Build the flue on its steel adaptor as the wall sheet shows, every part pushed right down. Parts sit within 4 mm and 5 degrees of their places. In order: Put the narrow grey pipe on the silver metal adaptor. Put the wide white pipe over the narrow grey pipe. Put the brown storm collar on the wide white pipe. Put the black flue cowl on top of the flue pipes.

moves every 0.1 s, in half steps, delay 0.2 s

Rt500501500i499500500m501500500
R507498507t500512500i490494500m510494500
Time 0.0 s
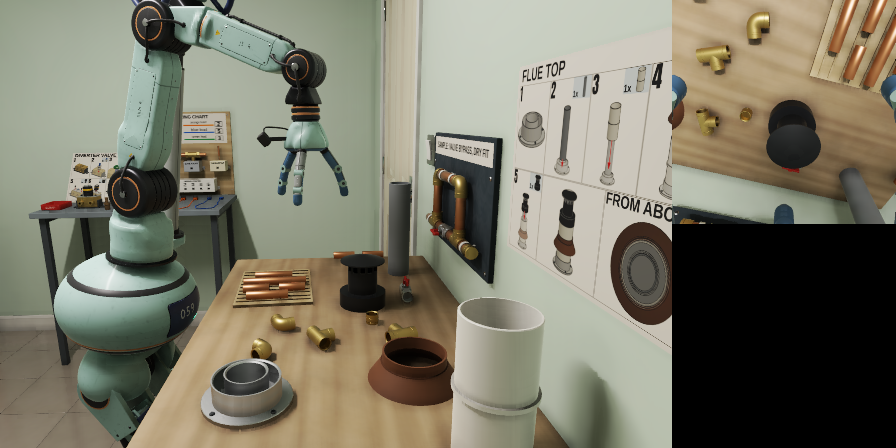C513 R486539491501600500520500598142t500418647i571541647m429541647e407451519

R518494520
R535492540t500510499i491495499m509495499
R554492563500500497500t500507499i491495499m509495499
R566496576501500496500t500506500i490495500m510495500
R571498583t500505500i490494500m510494500
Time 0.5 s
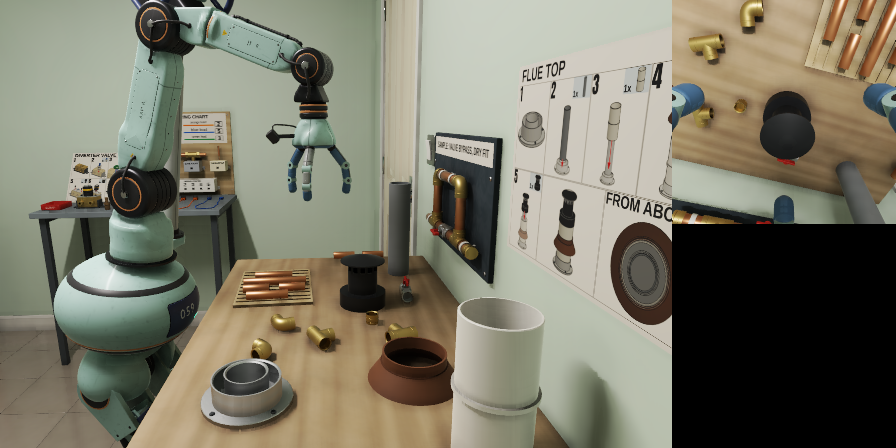C513 R491538497501600499520500598121t500431647i559534647m441534647e409452519

R573498584502500497500t500506500i489494500m511494500
R575498585502500494500t500507500i490494500m510494500
R573500584t500508500i496497500m504497500
R572500585503500495500t500509500i497498500m503498500
R573500587503500495500t500509500i498499500m502499500
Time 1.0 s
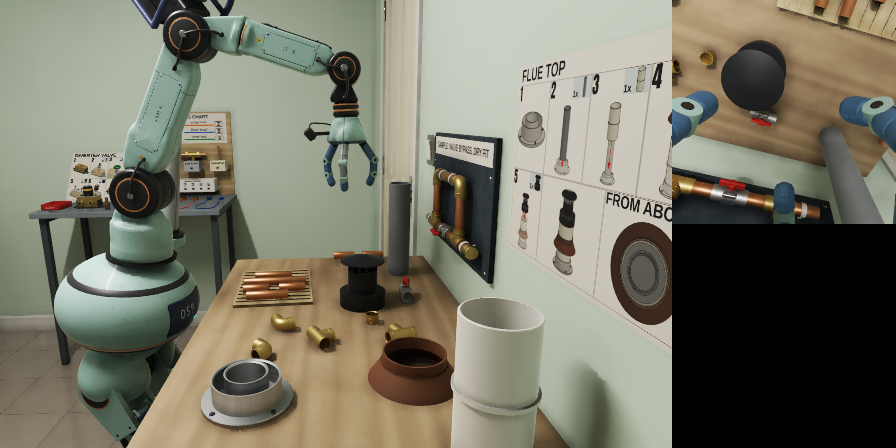C513 R511537520504600500520500598091t500441646i544525647m456525647e421456521

R573500584502500494500t500499500i495497500m505497500
R573500584t500505500i488493499m512493499
R575500585502500494500i496497500m504498500
R573500584t500513499i491495498m509495498
R569500579502500494500t500501500i506504500m494504500
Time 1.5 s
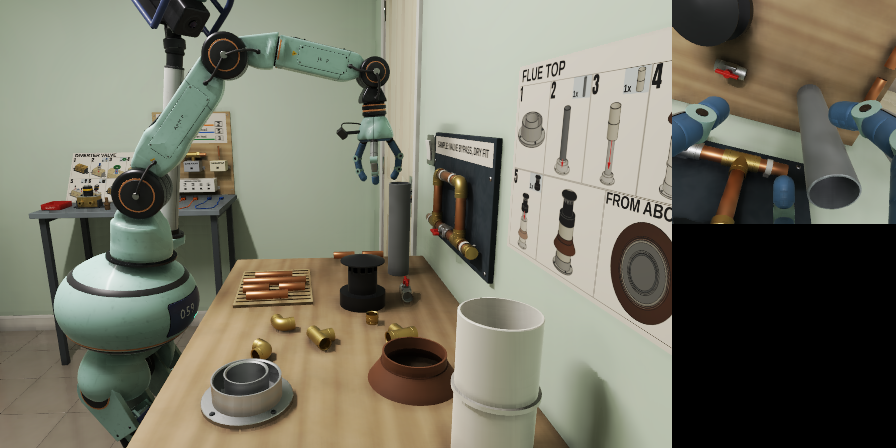C513 R530537543507600501520498598073t500450647i536521646m464521646e438465529

R557500565t500497500
R541500546
R521500525
R509500509
R502500501
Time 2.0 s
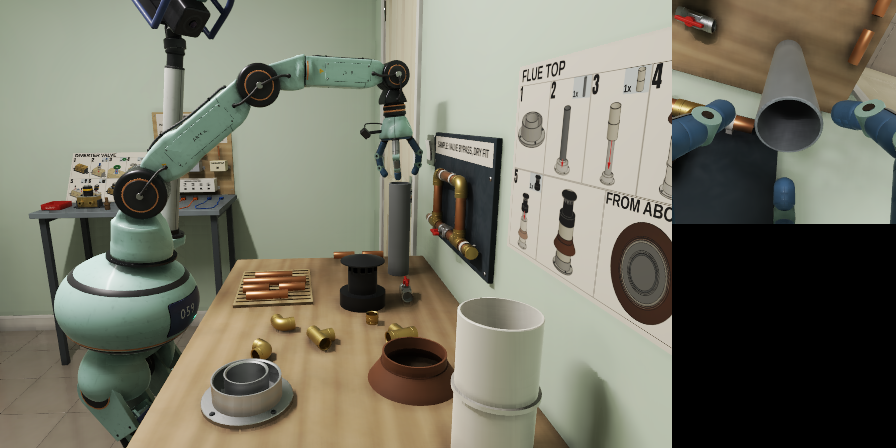C513 R545537561510600501520497598078t500452646i540523646m460524646e454481538

hold
Rt500501500i499499500m501499500
R500508500t500505500i496497500m504497500
R500520500
R500534500t500505500i496498500m504497500
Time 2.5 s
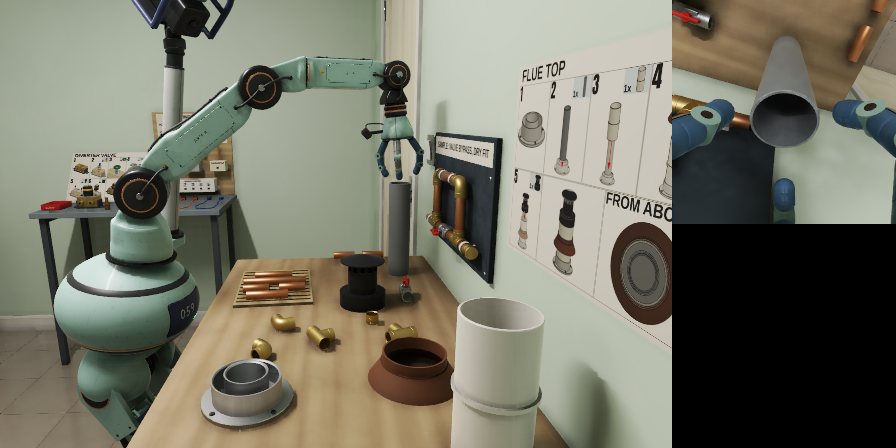C513 R545537561510599502520496598078t500452646i540523646m459524646e455482539

R502544501t500505500i496498500m504498500
R500540500t500505500i496498500m504498500
R500530500t500505500i496498500m504498500
R500516500t500505500i496498500m504498500
Rt500505500i496498500m504498500
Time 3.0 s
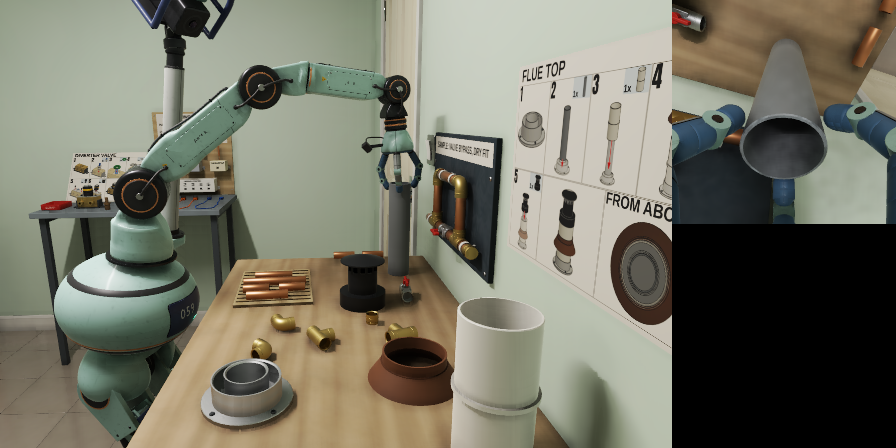C513 R545546561510599502520496598063t500461646i535520646m465520646e455482539

Rt500505500i496498500m504498500
Rt500499500i501500500m501500500
Rt500506498i492495498m508495498
Rt500513496i484490495m515491495
Rt500518494i478487492m520488492
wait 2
R500492500t500516495i480487492
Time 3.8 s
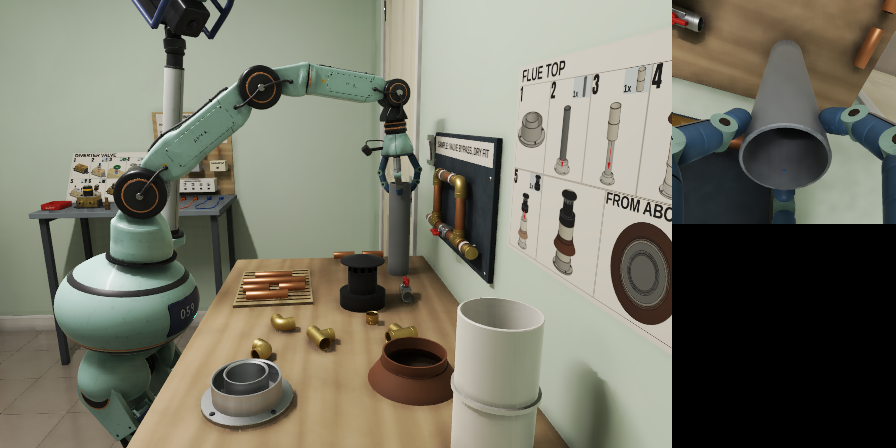C513 R545547561510599502520496598054t500465646i531518646m470517646e455482539

R500478500
R498458499
R498440496
R499436487
R499440474
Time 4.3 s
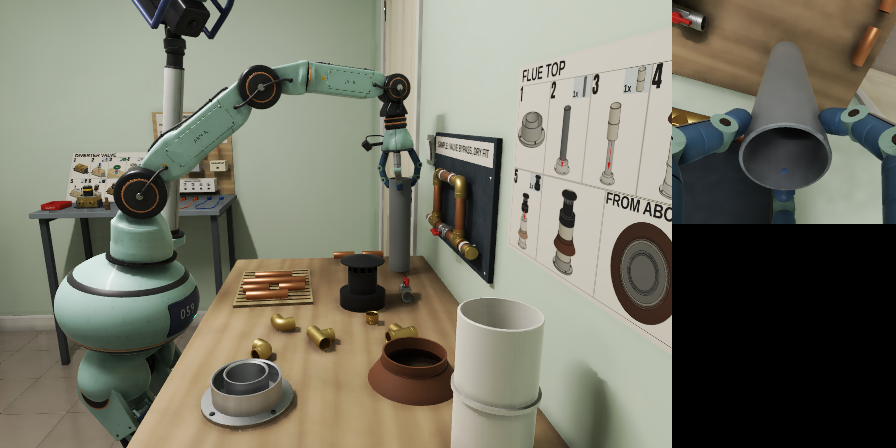C513 R545543561510599502520496598054t500466646i531518646m470517646e454482539

R497452459
R495466445
R494478429
R491490415
R491498403
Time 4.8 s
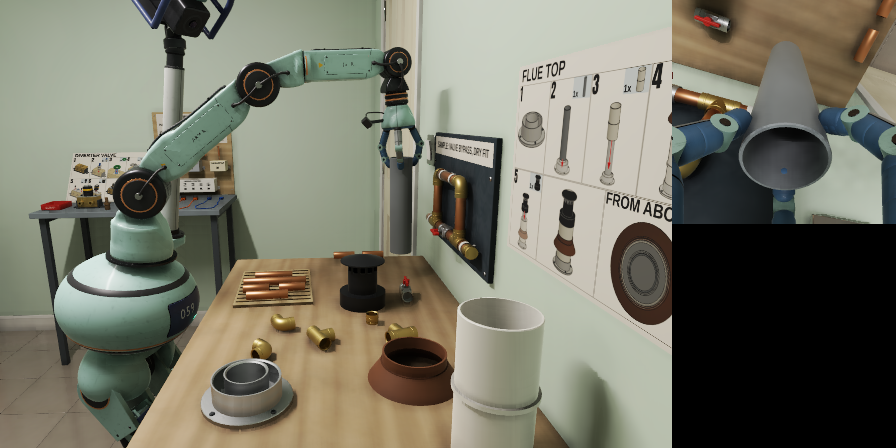C513 R545529553510599502520496598054t500466646i531518646m470517646e454480535

R491500395500500500500
R490500393
R489500391
R483502392500500500500
R474500395
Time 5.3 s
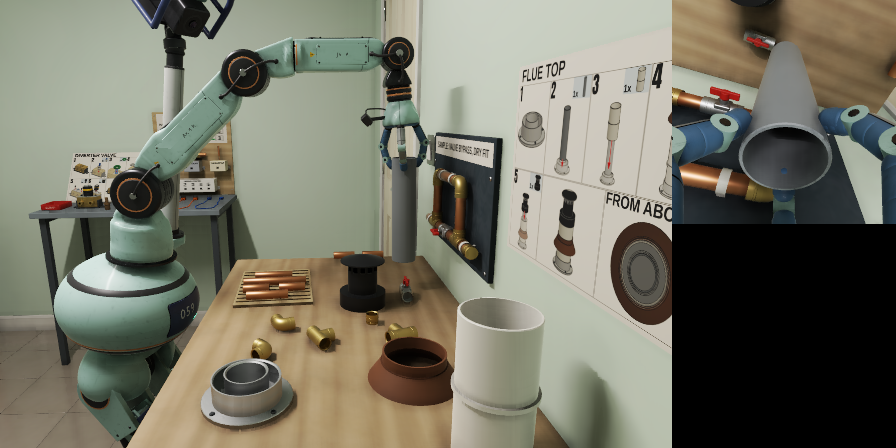C513 R543528526510599502520496598054t500466646i531518646m470517646e450475524

R463500400
R451500406
R442500409i481486492m519490493
R434500414
R433500415
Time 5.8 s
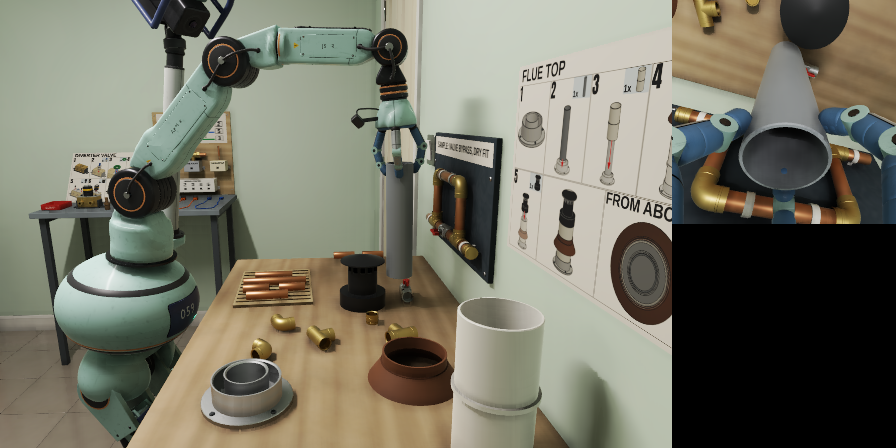C513 R535528498511599503519495598054t500466646i531518646m470517646e443470513

R433500418
R431500417
R431500417
R430502416
R430502416
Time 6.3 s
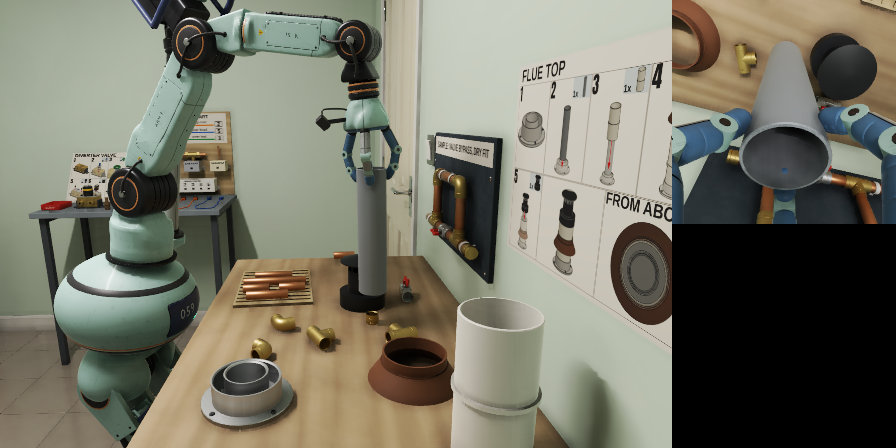C513 R517529475511599502519495598054t500466646i531518646m471517646e430462508

R430500416
R433500418
R433502415
R433502415
R431502417
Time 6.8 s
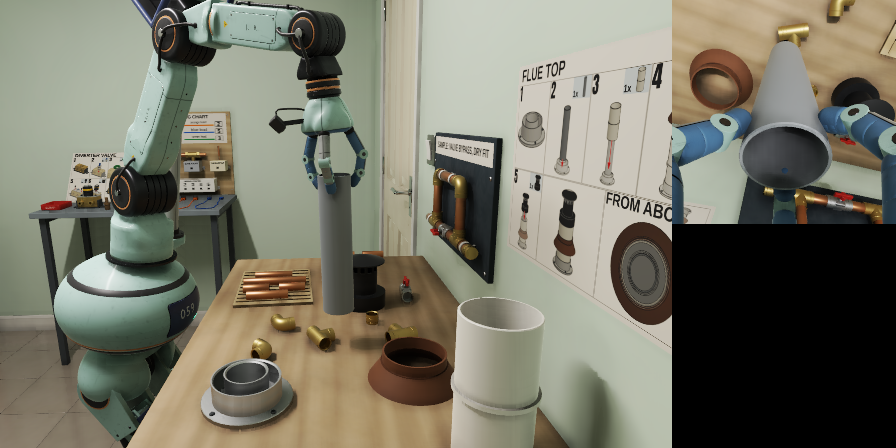C513 R498529452511599502519496598054t500466646i531518646m471517646e422459502

R431500417
R431500417
R433500415
R433504418
R437506423
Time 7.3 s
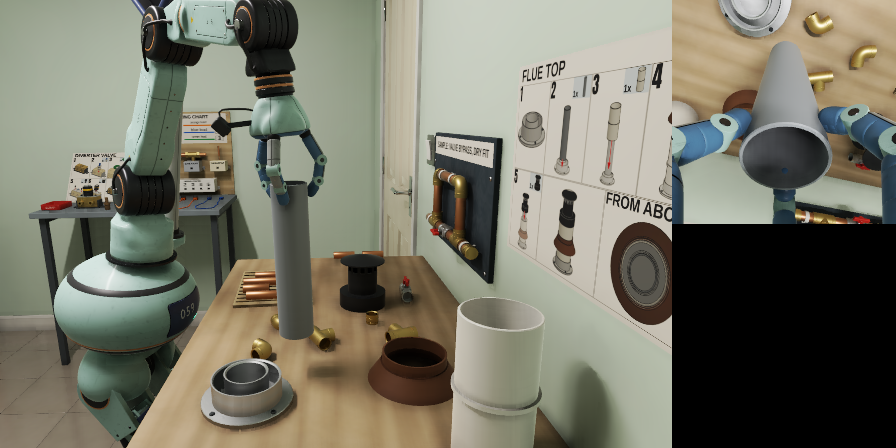C513 R480529429511599502519496598054t500466646i531518646m471517646e418460494

R448512438
R467516460500500500500i479487492m518489493
R483514478
hold
hold
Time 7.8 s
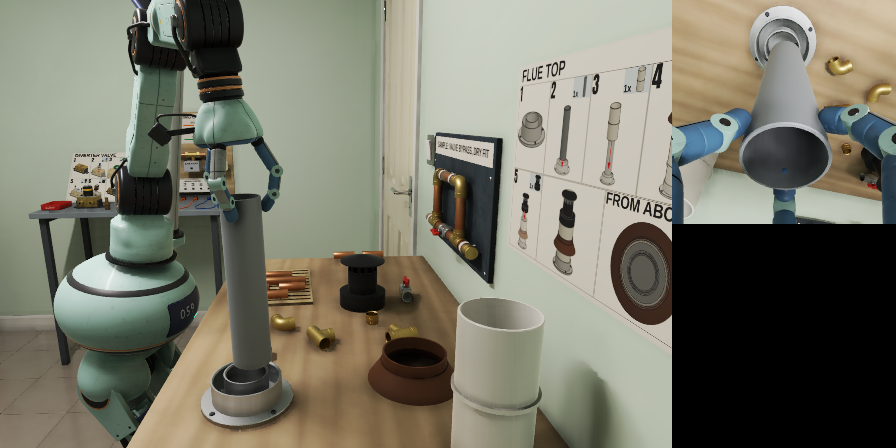C513 R465532411511599503519495598054t500466646i531518646m471517646e416464485

hold
hold
R500506500499500502500
R500512500499500504500
R500514500
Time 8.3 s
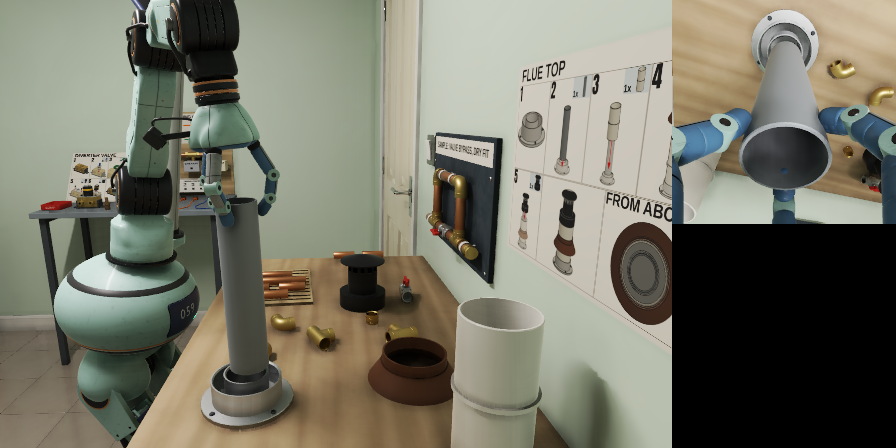C513 R465533410511599502519496598054t500466646i531518646m471517646e416464484

R498516499
R500520500
R500526500
R500528500
R500528500
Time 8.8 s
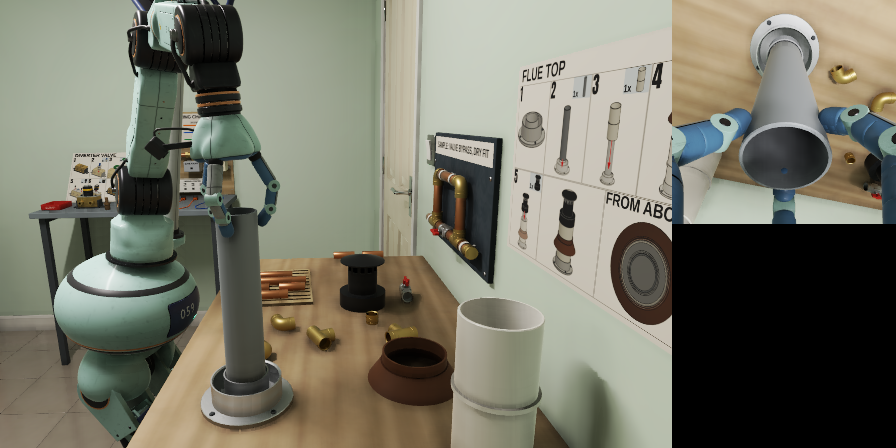C513 R465537409509600502520496598054t500466646i531518646m471517646e417464483

R500526500
R499524502
R500518500
R500510500
hold
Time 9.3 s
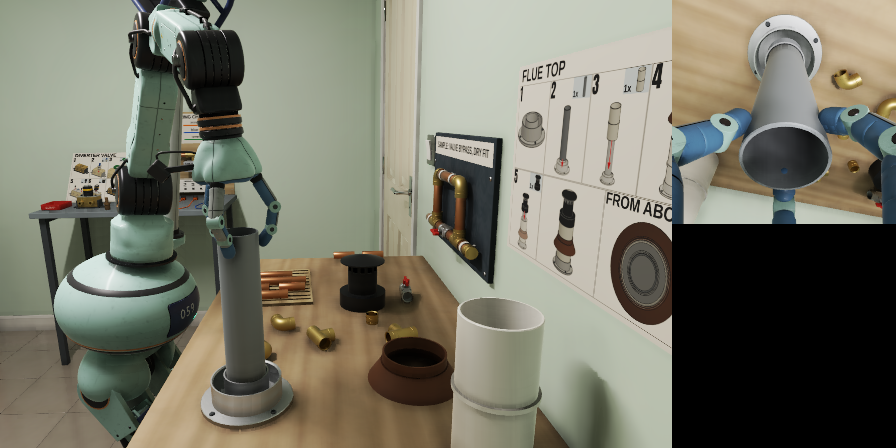C513 R465545409509600502520496598054t500466646i531518646m471517646e418465483

R500504500
hold
Ri480486491m518489493
Rt500512496i485489494m514491495
R500502500t500504499i495496499m505497499
R500500500t500499500i501501500m499501500
Rt500497500i503502500m497502500
R500496500t500495500i504502500m496502500
R498480503499500502500t500483500i514508500m485509500
R494462508t500473500i523513500m476514500
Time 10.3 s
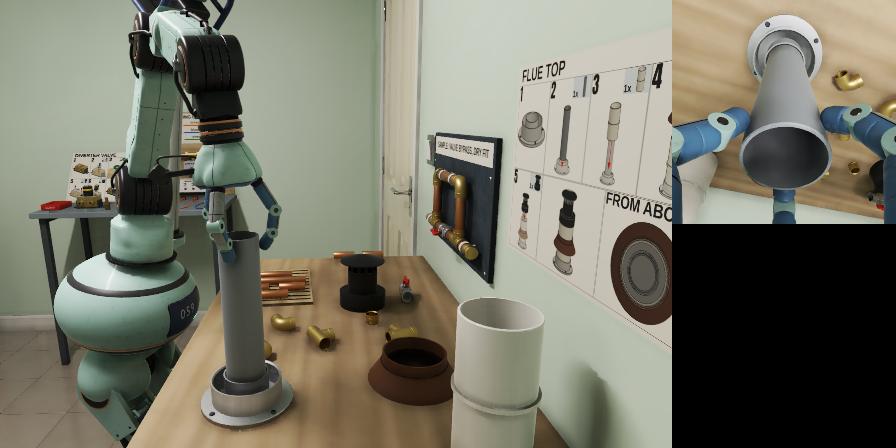C513 R465546409509600502520496598058t500463646i533519646m469518646e418465483

R483446524499500504500t500475500i523513500m476514500
R470438542500500507500t500484500
R458438559499500509500m493504500
R454446565499500509500
R461460555500500507500
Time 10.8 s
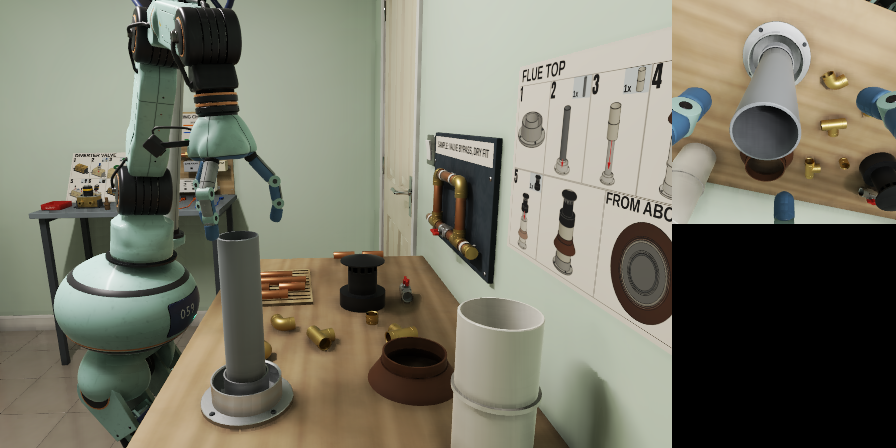C513 R461535414506600501520498598117t500434647i558533647m443533647e415461489

R472476539501500506500
R486490520
hold
hold
hold
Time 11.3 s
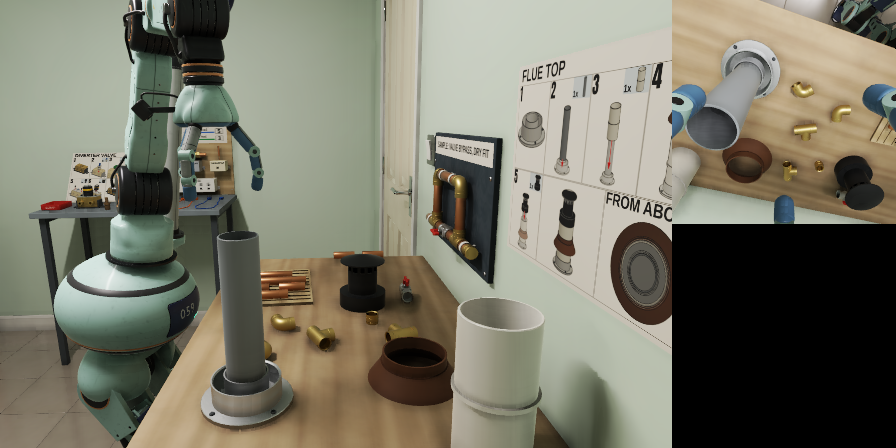C513 R452526427501600500520500598122t500431647i560534647m440535647e408454502

hold
B500498501
B500495501
B501492502
B501488504
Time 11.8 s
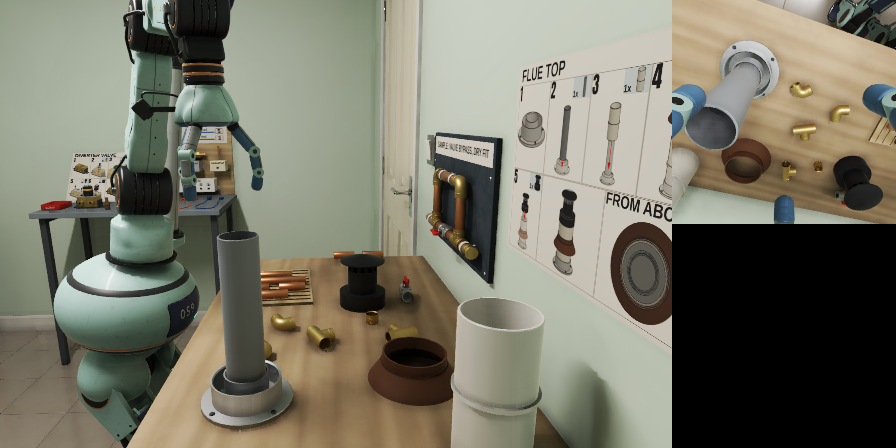C513 R452525426500600500520500598122t500431647i560534647m440535647e408454501

B502485505
B502482505
B502478506
B502475508
B502473509
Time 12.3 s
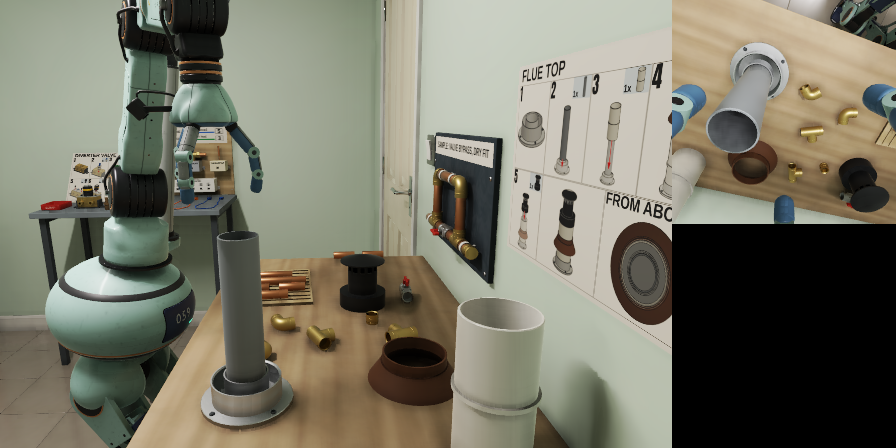C513 R453525420500600500518500598122t500431647i560534647m440535647e408454495

B503471509
B503469509
B503466510
B503464511
B504464511
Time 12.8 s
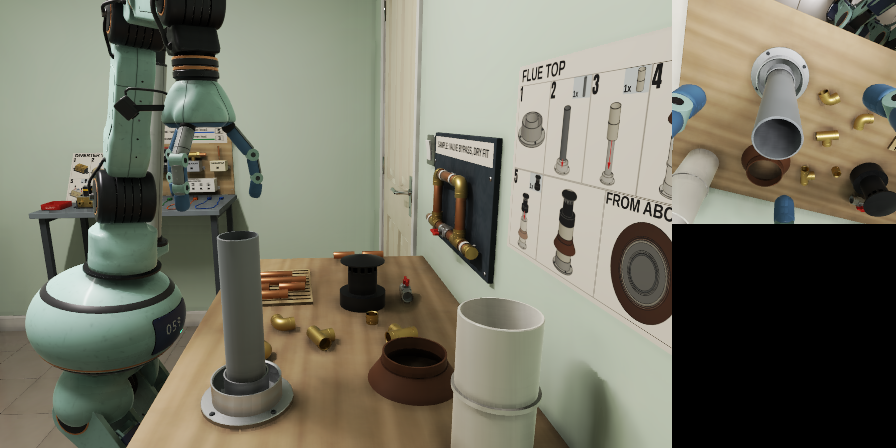C513 R455525406500600500515500599122t500431647i560534647m440535647e408454480

B504463511
B504462511
B504461512
B504460512
B503461512
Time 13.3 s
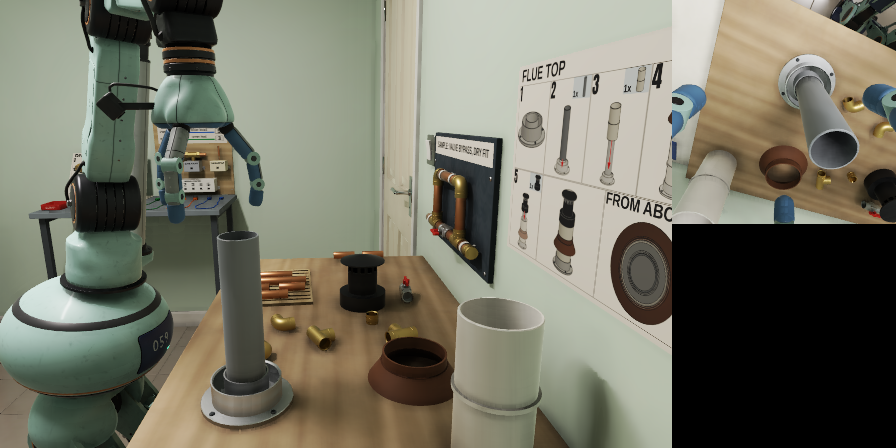C513 R458525389500600500511500599122t500431647i560534647m440535647e408454461

B503462512
B504462512
B504463511
B503464510
B503466510
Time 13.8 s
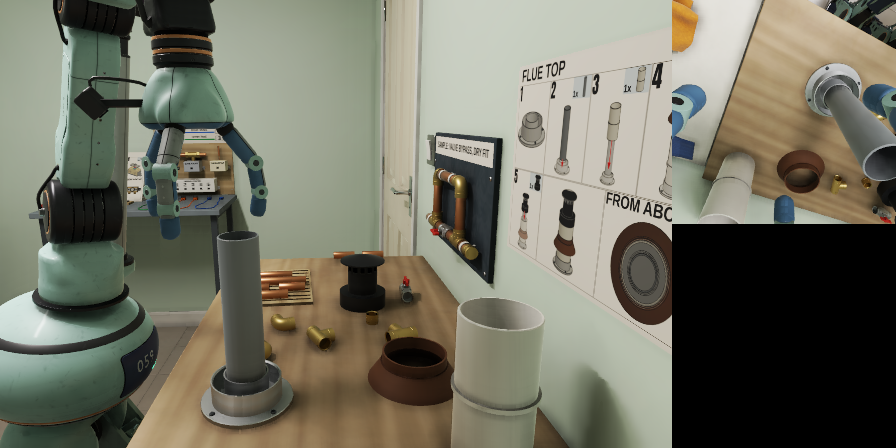C513 R462525371500600500506500600122t500431647i560534647m440535647e409454441

B503469510
B503471509
B503473508
B502476507
B502479507
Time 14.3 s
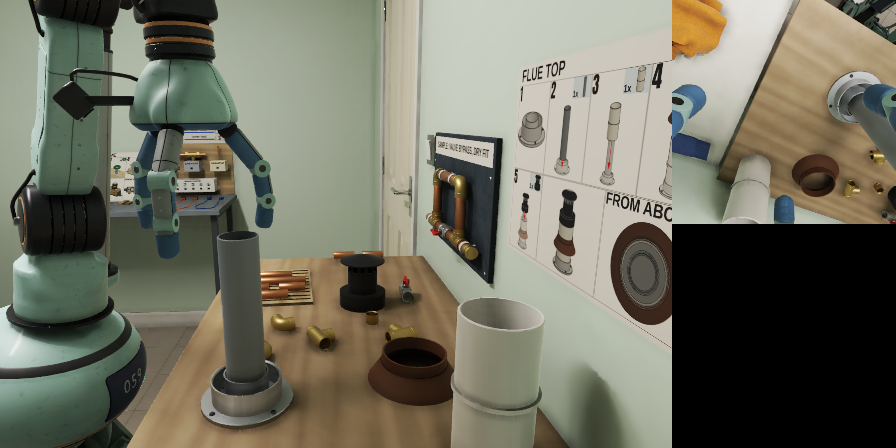C513 R466526356500600500503500600122t500431647i560534647m440535647e410454424

B502481506
B501484505
B501488503
B501491502
B500495502
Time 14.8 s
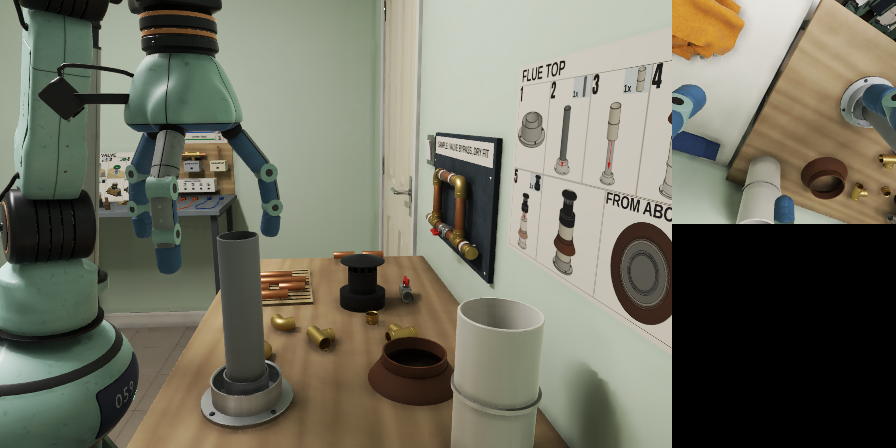C513 R469526347500600500500500600122t500431647i560534647m440535647e412454413

hold
hold
R499498502
hold
hold
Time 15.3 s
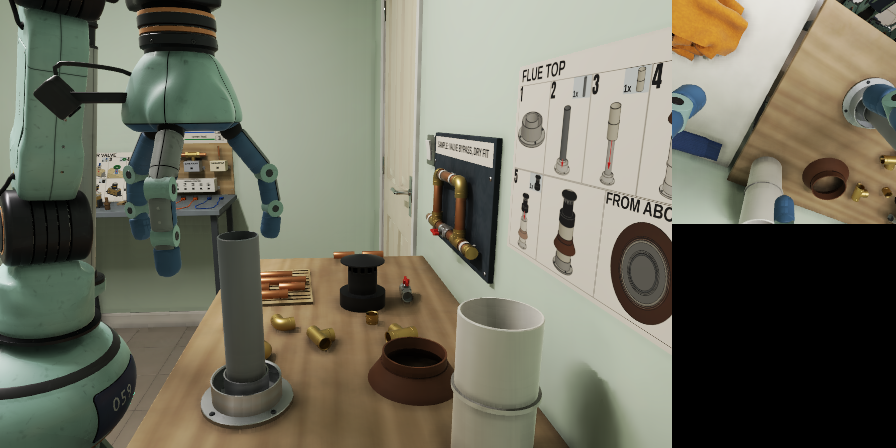C513 R469525346500600500500500600122t500431647i560534647m440535647e412454410

hold
hold
R515504506
R535508513
R560516523500500497500
R580524530498500496500
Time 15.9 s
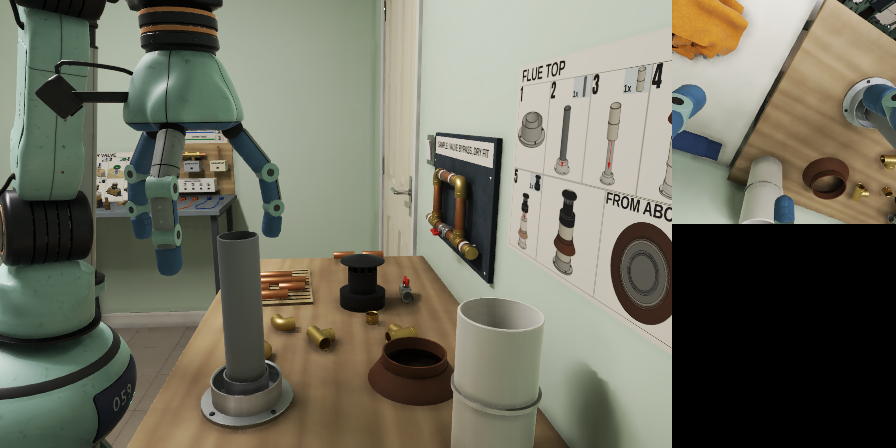C513 R470526346500600500500500600122t500431647i560534647m440535647e412455410

R591526535498500496500
R595530538499500494500
R598530538499500492500
R598530538499500492500
R598530538499500492500
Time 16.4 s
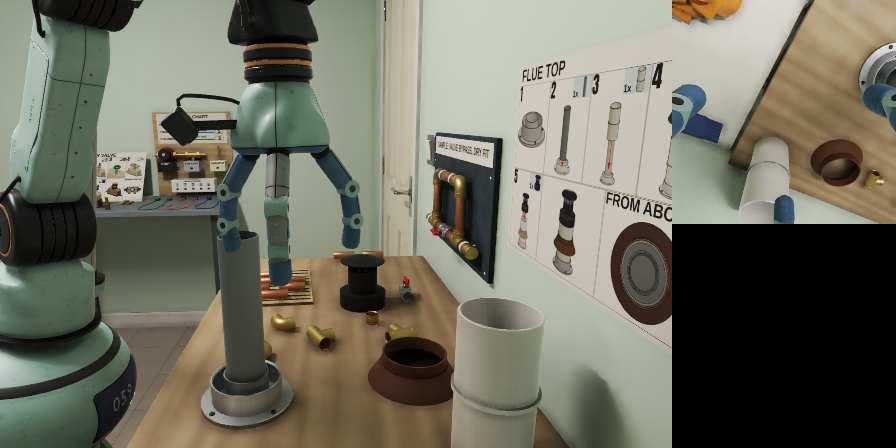C513 R491532355503600499500501600122t500431647i560534647m440535647e422459408

R598530538497500493500
R598532538497500493500
R599532536499500492500
R598530535499500492500
R597530537499500492500
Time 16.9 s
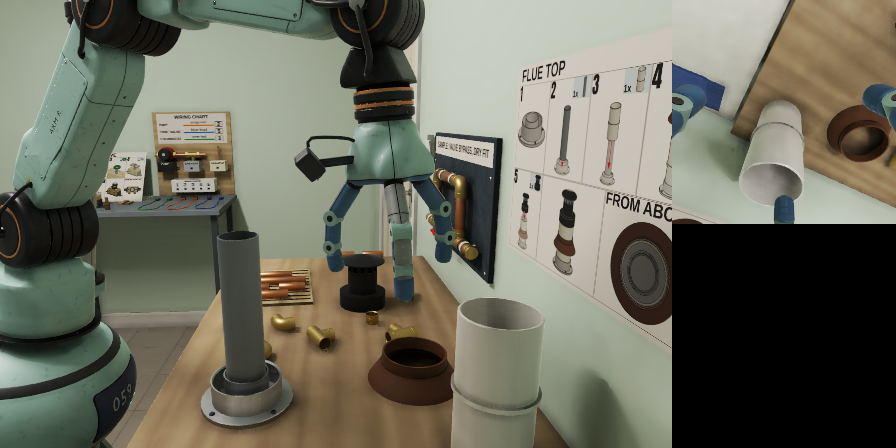C513 R518540365508600497500503600122t500431647i560534647m440535647e436468407

R593530534499500492500
R587528533
R567520526499500494500
R544514517
R520506507
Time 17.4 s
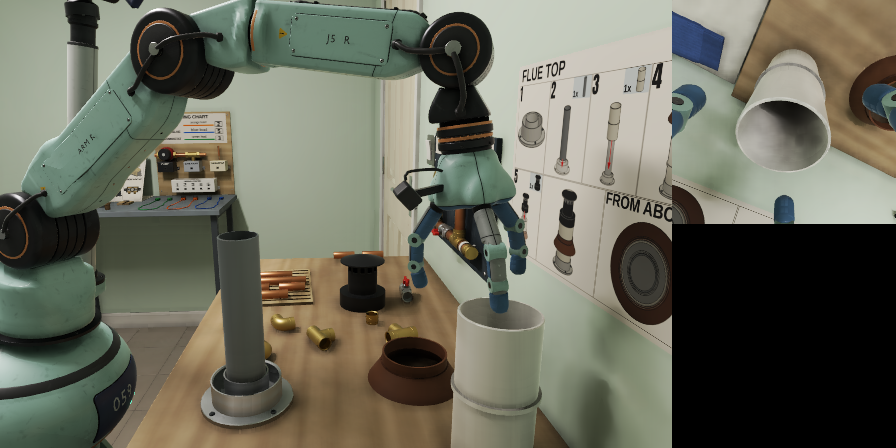C513 R543548375513599496500504600122t500431647i560534647m440535647e453483407

hold
R501500498
hold
R500500500
R500502500t500507500i496498500m504497500
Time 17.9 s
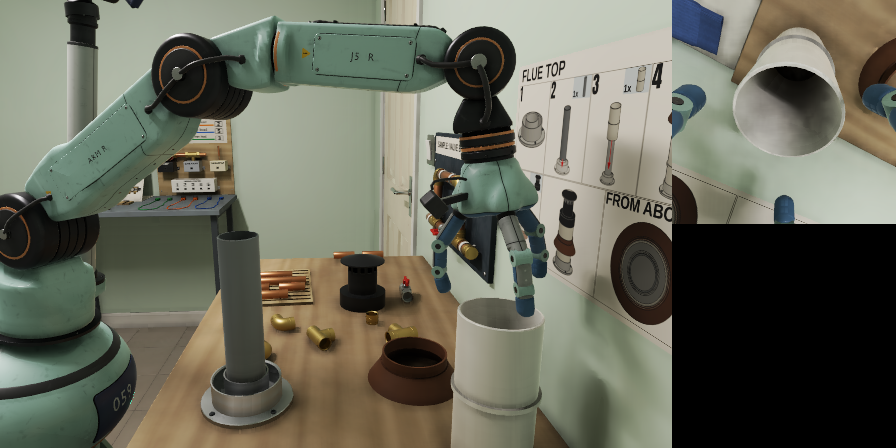C513 R549550378515599496500504600122t500431647i560534647m440535647e457488407

R500514500
R500530500t500505500i496497500m504498500
R500544500t500501500i496497500m504498500
R500550500i495497500m504498500
R500542500t500501500i495498500m504498500
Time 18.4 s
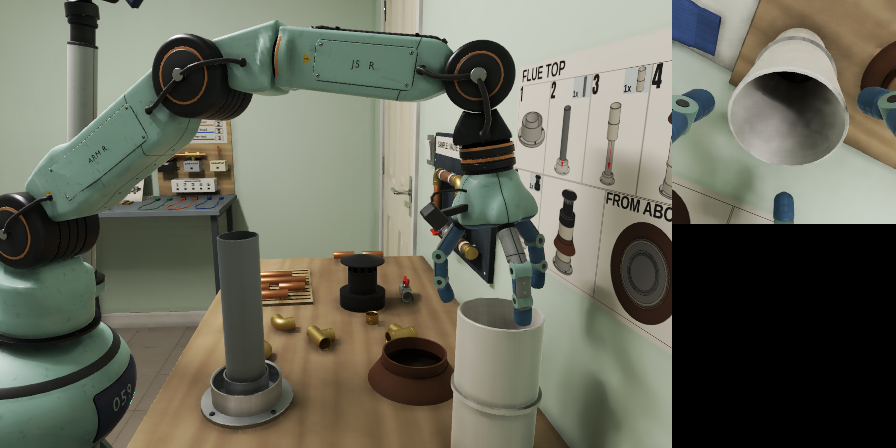C513 R550554377515599496500504600111t500438647i556532647m444532647e457489407

R500528500t500502500i495498500m504498500
R500514500t500503500i495497500m504497500
Rt500503500i495497500m504497500
Rt500503500i500499500m504497500
Rt500504500m501500500
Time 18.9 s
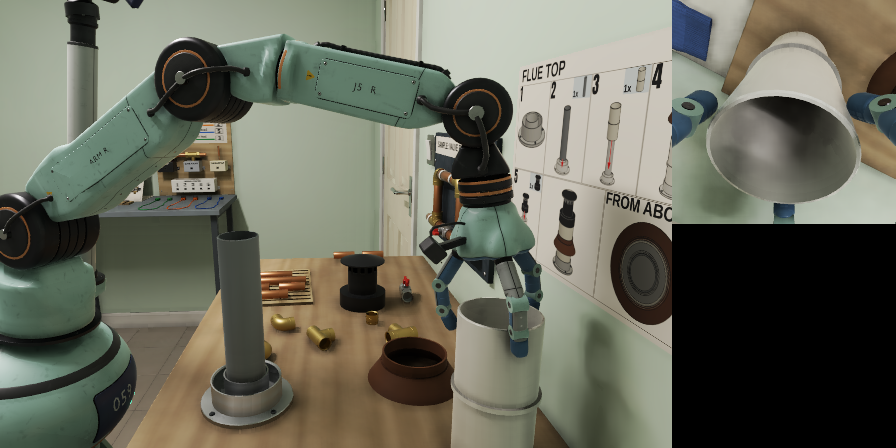C513 R549562377515599496500504600100t500440647i549529646m450529647e458490407

Rt500504500
Rt500499500i498499500m502499500
Rt500506500i489494500m511494500
Rt500513499i480489498m519488498
Rt500518499i476486497m524486497
Rt500518499i477487497
R500498500m523488497
R499486502
R496468502
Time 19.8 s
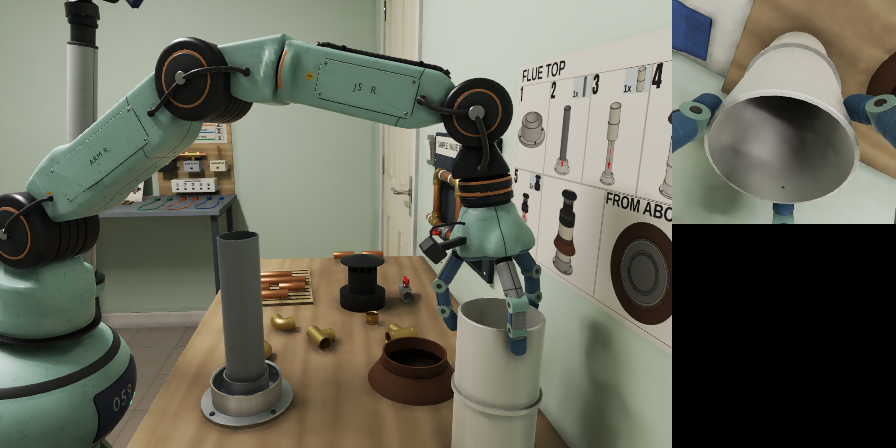C513 R550562377515599496500504600094t500444647i547527646m453527647e458490407

R489446505
R480428508
R469416512
R457414516
R446412521
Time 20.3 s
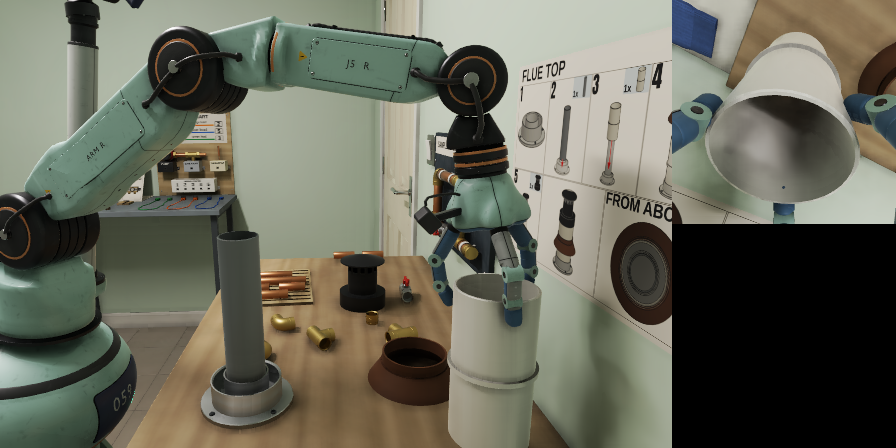C513 R547552378515599496500504600094t500444647i548527646m453527647e455485408

R435414525
R429418528
R425420530
R422422530
R421424532
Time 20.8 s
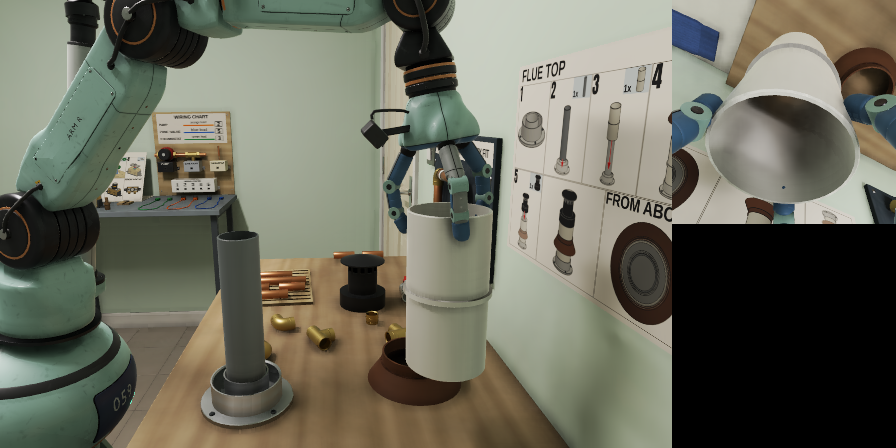C513 R532529384516599495500505600094t500444647i548527646m453527647e439468414

R421426532
R419426531
R418426532
R415430533
R414436535
